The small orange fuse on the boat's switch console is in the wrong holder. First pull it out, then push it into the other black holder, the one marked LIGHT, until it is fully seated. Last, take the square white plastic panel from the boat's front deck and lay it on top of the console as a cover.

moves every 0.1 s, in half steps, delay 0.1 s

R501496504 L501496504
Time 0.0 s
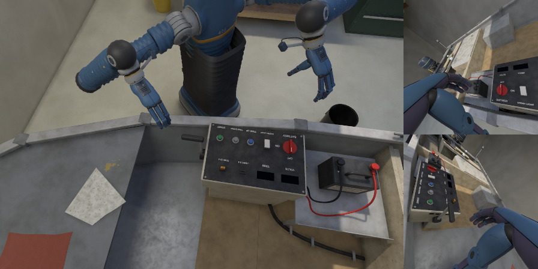C565 R452680358500600500559500419117t515473639i523611642m506611642r489611637e358709420 L588668376500600500441500581116t515527639i523389642m506389642r490388637e649653488

Lm500502500
Li497500500m499521499r500512501
R500496503 Li494500500m498554482r499551491
Li493500500m500568458r500573464
Li495500500m502552443r502563437
L500496503r502530444
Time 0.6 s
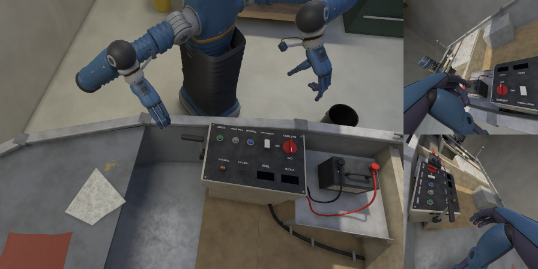C565 R452681359500600500559500419117t515473639i523611642m506611642r489611637e358709420 L589668376500600500441500581091t515527639i517389642m505453613r489452616e649653488

Lr501507470
Lm500501494r501501492
Lt500499500i500501500r501500497
L494500499498502501500t500496502i500504500
L485506491497504500500t500493502i500508500
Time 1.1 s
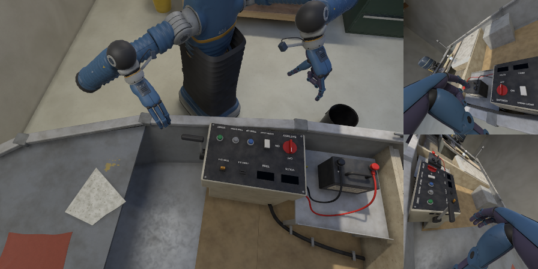C565 R452681359500600500559500419117t515473639i523611642m506611642r489611637e358709420 L588668376500600500441500581084t515527639i515390642m506466581r492469571e649653488

L470518478496510498500t500490502i500510500
L452526466494516499500t500489501i500510500
L439534457493518498500t500491503i500510500e468526457
L434538450490520498500t500488501i500511500e462524453
L430540448490522498500t500488501i500511500e460524453
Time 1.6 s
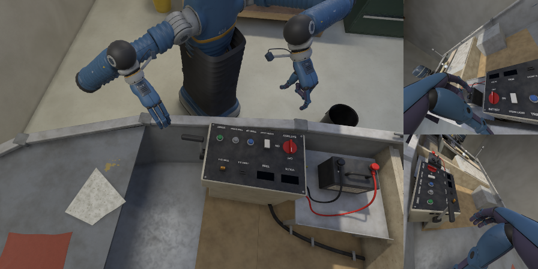C565 R452681358500600500559500419117t515473639i523611642m506611642r489611637e358709420 L577675366501600496452504587062t515513643i515405642m506466581r492469571e645657482

L431540450492522499500t500489499i500511500
L433540449492520499500i500511500
L433540449489520499500t500496498i500511500
L430540448489522499500t500495498i500511500e454532455
L430540448492522499500t500496500i500511500e450530458
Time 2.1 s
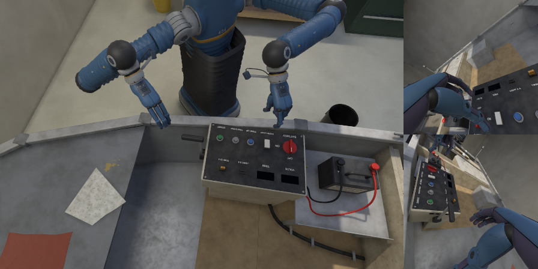C565 R452681358500600500559500419117t515473639i523611642m506611642r489611637e358709420 L558687351501599488470512595042t515501643i515422642m506466581r492469571e635665470

L431540450492522499500t500493501i500511500e448526457
L431540450489522499500t500491501i500511500e445496467
L431536450489522499500t500489501i500505500e443472477
L433542449490522498500t499488501i500504500e441496471
L433538446490522500500t499488501e439528459
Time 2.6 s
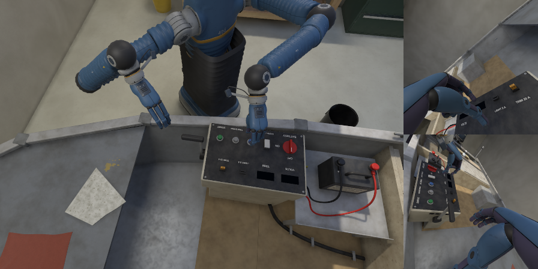C565 R451680359500600500559500419117t515473639i523611642m506611642r489611637e358709420 L539699336500598480490520598024t516490644i515437642m506465581r492469571e623665462

L432542447490522500500t499499500m500501500e439548457
L435540447490520498500t499497500i500505498m500501497r500500498e433546459
Re502508499 L435542447490520498500t499499500i500501500m500501500r499500500e432550460
L443544458492518499500t499495500e441548465
L459548471493514501500t499495500r500500501
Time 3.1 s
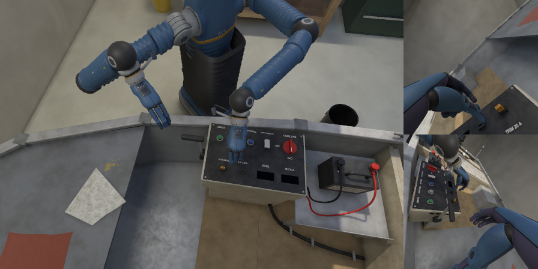C565 R452681358500600500559500419117t515473639i523611642m506611642r489611637e358709420 L521711320497596473510527596018t516485645i515440642m506464580r491469570e607674453

L479562486496508501500e476564480
R503496503 L492558496t499495500e483560483
L500546500t499500500i500501500
L501534504t499496500i500504498m500501498r500500498
L501528504t499499500i499500500m500501500r499500500
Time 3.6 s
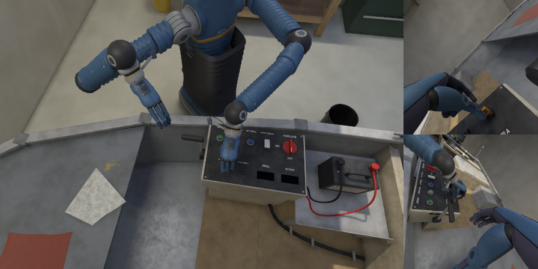C565 R452680359500600500559500419117t515473639i523611642m506611642r489612637e358708420 L516726316495596471515529595015t516482645i516439642m506464580r492469570e604685449

L500522503t499499500i499500500r500500501
L500514503t499497500i500502500m501502499r500500499
L501504504m501501497r500499497
Lm500500496r500500496
Lt499499500i500497501m500501501r500500502
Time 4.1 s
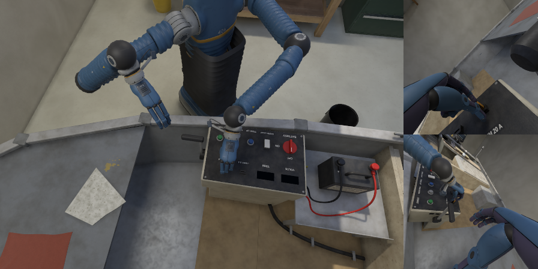C565 R452681358500600500559500419117t515473639i523611642m506611642r489612637e358708420 L516731317495596471515529595012t516480645i515442641m507464579r491468568e604689449

Lt499499500i500498500
Lt498498500i499497501m500501501
Lm500501501
L501492504
hold
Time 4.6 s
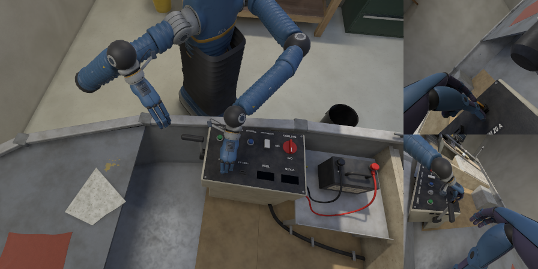C565 R452681358500600500559500419117t515473639i523611642m506611642r489612637e358708420 L516730317495596471515529595013t516480645i515439643m506464580r491468571e604689449

hold
L501496504
hold
Lt499500500i500502500
Lt499496500i500506500
L499498506
Li500507499
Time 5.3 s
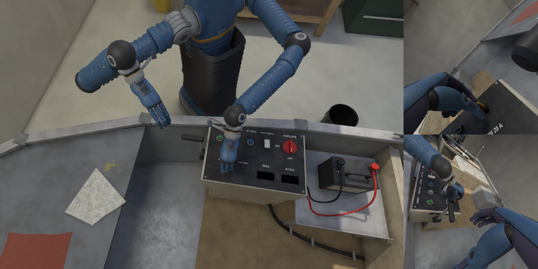C565 R452681358500600500559500419117t515473639i523611642m506611642r489612637e358708420 L516730317495596471515529595011t516479645i515442643m506464580r491468571e604689449

L501498504t499496499i500507499
Lm500502501
Lt498496500i500501500
Lt498495500i500499500
Lt499495499m500501501
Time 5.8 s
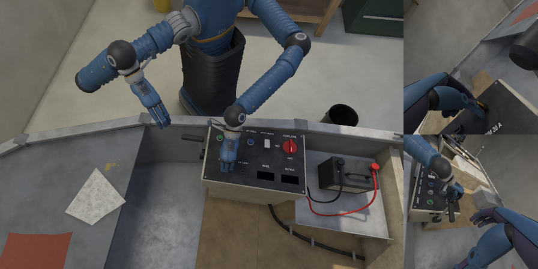C565 R452681358500600500559500419117t515473639i523611642m506611642r489612637e358708420 L516731317495596471515529595004t516475644i515447643m506465580r491468571e605689449

Lt499496499
Lt499496499
Lt499495499
Lt499495499
Lt499499499
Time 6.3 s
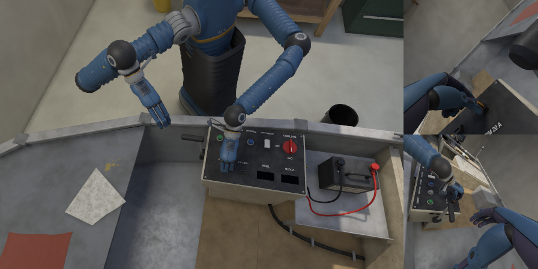C565 R452681358500600500559500419117t515473639i523611642m506611642r489612637e358708420 L516731317495596471515529595000t516468644i515445643m506465581r491468571e605689449

Lt499490500i501513495m500501498r500500499
Lt500477497i503525488m500500496r500500496
Lt502462493i506535480
Lt502462492m500500496r500500496
Lt503462492m500500496r500499496
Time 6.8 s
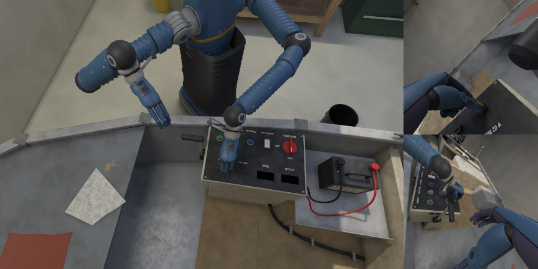C565 R452681358500600500559500419117t515473639i523611642m506611642r489612637e358708420 L516731317495596471515529595000t516466644i514448642m506464579r491468567e605689449

Li506534480
L500488503t502463491m500500496r500499497
L500478503r500499497
L500468503
L501460504m501500496r500499497
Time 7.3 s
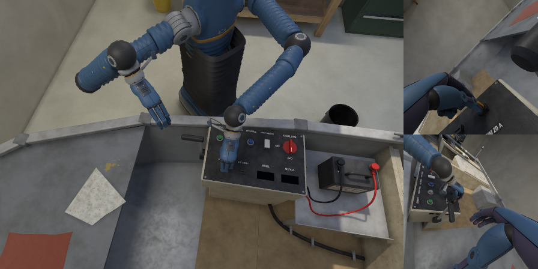C565 R452681358500600500559500419117t515473639i523611642m506611642r489612637e358708420 L516730317495596472515529595000t516466644i516448642m506464577r491467562e604689449

L511462504e493486501
L527468499i505534480r500499497e498488501
L555480494e514498504
L578492491m500500496r500498498
L588506491
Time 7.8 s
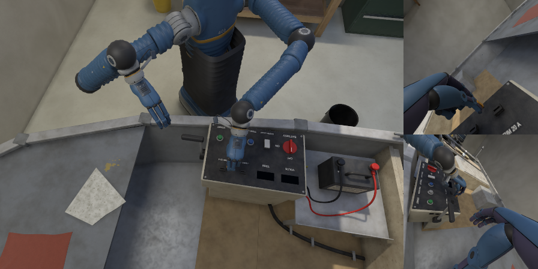C565 R452680358500600500559500419117t515473639i523611642m506611642r489612637e358708420 L525722316496596471515529595000t516465644i515447642m507463577r491465558e607684451

L579510493
L552516497
L521524501
L504518502
L500504503
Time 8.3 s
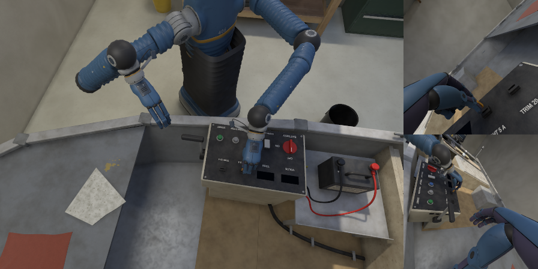C565 R452681359500600500559500419117t515473639i523611642m506611642r489612637e358709420 L539728314495596471515529595000t516465644i515447642m506463576r491464557e616689453

hold
L501496504
hold
hold
L500498503500502500500
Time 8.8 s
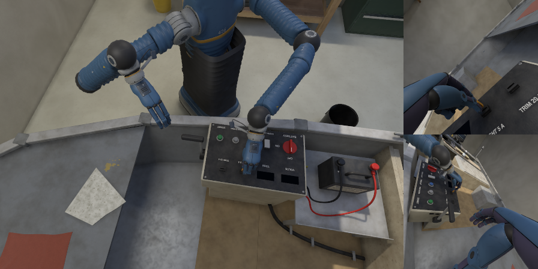C565 R452680358500600500559500419117t515473639i523611642m506611642r489612637e358709420 L539728314495596471515529595000t516465644i515447642m506463576r491464557e616690454

L500500500500504500500
L501502502
L500504503e488504494
L500508503
L500508503
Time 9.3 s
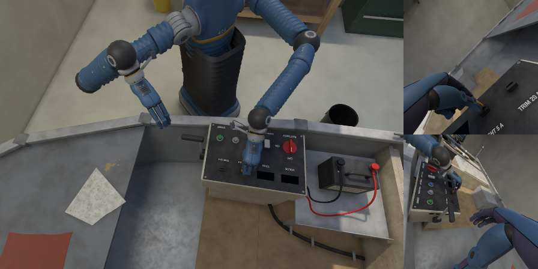C565 R452681359500600500559500419117t515473639i523611642m506611642r489612637e358709420 L539730314495596471516529594000t516465643i515447642m506463576r491464557e616690453

L501512504
L501516502
L501520502
L500522503
hold
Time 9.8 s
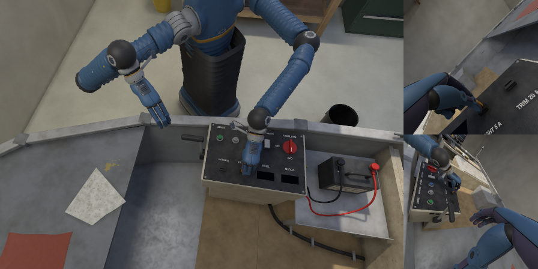C565 R452680359500600500559500419117t515473639i523611642m506611642r489612637e358709420 L539731314495595471516530594000t516464643i515446643m506463576r491464557e617691453

hold
hold
L501502502
L501492502
L501492502
hold
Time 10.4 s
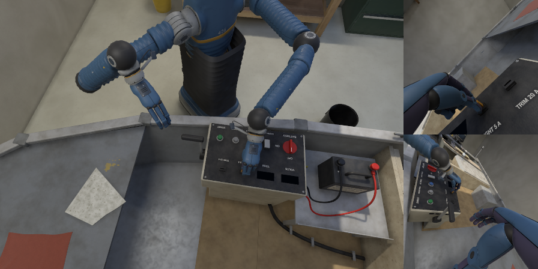C565 R452681358500600500559500419117t515473639i523611642m506611642r489612637e358709420 L539731314495596471516529594000t516464643i515447643m506463576r491464557e617691453

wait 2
Lt501473495i504527486
L500496503t500491499i501510496m500500499
Lt500501500i499500500m500500499
L500494503i499499500m500500499
L500488503m500500499
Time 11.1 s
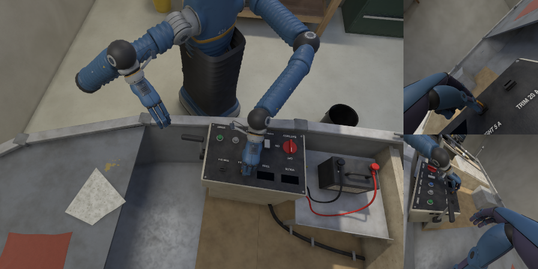C565 R452680359500600500559500419117t515473639i523611642m506611642r489612637e358709420 L539731314495596471516529594000t516466644i514445643m506463576r491464557e617691453

L500478503t499500500i500500499
L500462503t499503500i500498499m500500499e485482497
L500450503t499509500i501494499m500501501r500502504
L501434504t498515501i500491500r500504507
L503430503t498515500i500490500m500501502r500503509
